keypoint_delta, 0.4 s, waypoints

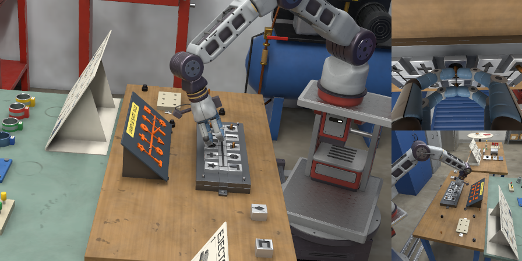R 138 908 1700, 43 90 0, 1 0 100, 2, tips 18 -10 131, 18 8 131, -18 7 130, -18 -6 130. Base. Camera 967, 4 46 89, 100 -8 0

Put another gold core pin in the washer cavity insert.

R500502500500501504500501495t500503498i500496497m500496498r500503498 B500500500
